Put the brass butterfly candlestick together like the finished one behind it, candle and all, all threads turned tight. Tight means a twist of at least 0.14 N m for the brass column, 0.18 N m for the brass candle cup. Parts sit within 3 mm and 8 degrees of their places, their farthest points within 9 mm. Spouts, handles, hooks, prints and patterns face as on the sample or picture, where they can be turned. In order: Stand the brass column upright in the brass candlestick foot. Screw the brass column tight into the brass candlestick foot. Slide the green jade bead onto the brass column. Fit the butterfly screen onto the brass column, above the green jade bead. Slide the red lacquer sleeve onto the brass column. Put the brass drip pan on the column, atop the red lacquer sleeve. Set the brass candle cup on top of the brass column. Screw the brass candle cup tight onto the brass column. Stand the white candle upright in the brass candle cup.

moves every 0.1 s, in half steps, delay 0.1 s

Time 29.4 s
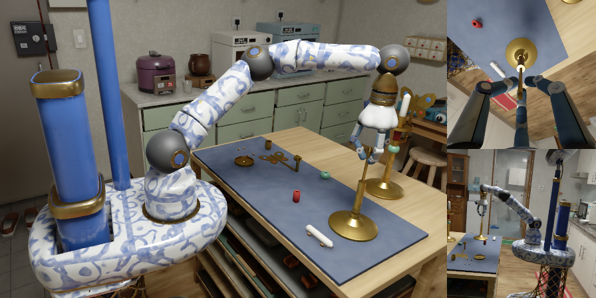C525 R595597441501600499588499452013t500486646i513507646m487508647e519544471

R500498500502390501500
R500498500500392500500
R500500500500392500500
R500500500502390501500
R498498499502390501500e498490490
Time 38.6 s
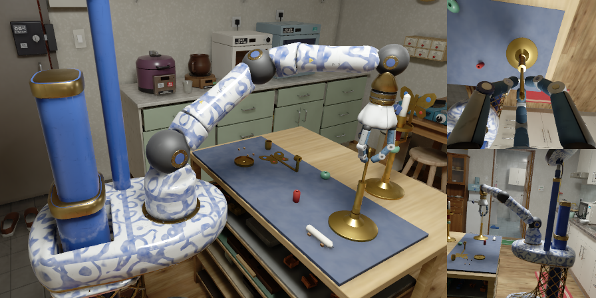C525 R594597441500600500522500402013t500485647i513508646m487507647e520547473

R500500500500386500500
R500500500502386501500
R501500498502386501500
R500500500502388501500
R499498502502386501500
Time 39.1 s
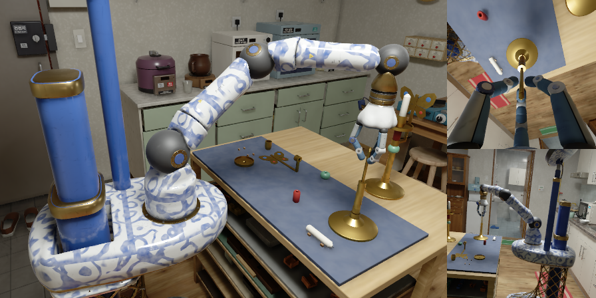C525 R594597441500600499595500467013t500485647i513508646m487507647e518542470

R500498500502384501500
R501500498502386501500
R500500500502386501500e495492491
R499500502500386500500
R500498500500386500500e496494494
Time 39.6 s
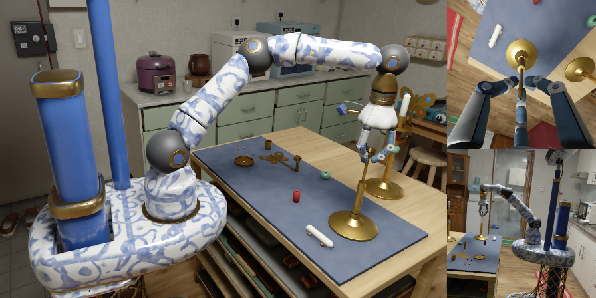C525 R594597441500600500576500565013t500485647i513508646m487507647e517538466

R501498498502388501500e500498496
R501500498502386501500e501500498
R500500500502386501500e499500502
R500500500500386500500e499500502
R500500500500388500500e499500502
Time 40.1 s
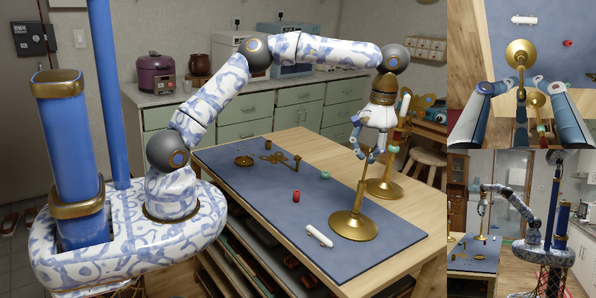C525 R594597441500600500485500599013t500485647i513508646m487507647e517538465

R500500500502386501500e500500500
R500500500502398501500e500500500
R500500500500440500500
R500500500500478500500
hold
